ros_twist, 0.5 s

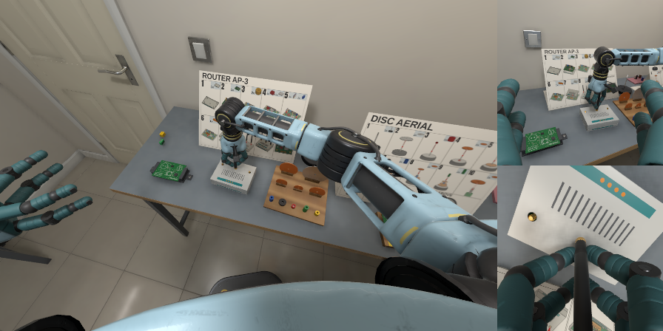R 540 -17 917, 4 1 -100, -4 100 1, 4, tips 17 -9 131, 19 11 131, -19 6 130, -19 -5 130. L 339 303 1181, 71 -70 -7, -70 -71 7, 112, tips 19 66 131, 19 -66 131, -19 -66 131, -19 66 131. Base. Camera 123 -9 1458, 57 -8 -81, -14 -99 0

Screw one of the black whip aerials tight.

right_twist: {linear: {x: -0.013, y: 0.005, z: 0.007}, angular: {x: 0.00, y: 0.00, z: 0.00}}
right_gripper: {position: 0.000}
right_thumb: {thumb_x: 0.000, thumb_y: 0.000, thumb_z: 0.000}
right_index: {index_x: -0.004, index_y: 0.000, index_z: 0.001}
right_middle: {middle_x: 0.000, middle_y: 0.000, middle_z: 0.000}
right_ring: {ring_x: 0.000, ring_y: 0.000, ring_z: 0.000}
left_twist: {linear: {x: 0.001, y: 0.000, z: 0.000}, angular: {x: 0.00, y: 0.00, z: 0.00}}
left_gripper: {position: 0.112}
left_thumb: {thumb_x: 0.000, thumb_y: 0.000, thumb_z: 0.000}
left_index: {index_x: 0.000, index_y: 0.000, index_z: 0.000}
left_middle: {middle_x: 0.000, middle_y: 0.000, middle_z: 0.000}
left_ring: {ring_x: 0.000, ring_y: 0.000, ring_z: 0.000}
cmd_vel: {linear: {x: 0.000, y: 0.000}, angular: {z: 0.000}}
